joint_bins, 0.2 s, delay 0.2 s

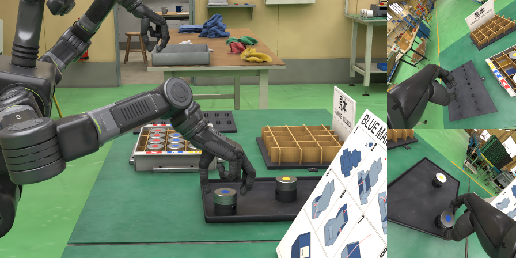R joints 121 83 -98 118 -113 73 -127, 498 -403 52, 3 0 -100, 96 -26 3, 59, tips 15 10 124, 24 84 126, 6 83 126, -10 41 66, -21 39 60. L joints 132 69 -71 109 92 -102 39, 441 334 258, 0 0 -100, -100 1 0, 13, tips 15 -32 124, 23 -61 125, 6 -61 125, -10 -40 65, -21 -39 60. Torso joints 148. Base. Camera 233 -1532 486, 17 95 -26, 98 -18 -2

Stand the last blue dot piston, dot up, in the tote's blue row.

128 128 128 128 128 128 128 157 128 128 128 128 128 128 128 128 128 128 128 128 128 128 128 128 128 128 128 128 128 128 36 128 128 128 128 128 128 128 128 128 128 128 128 128 128 128 128 128 128 128
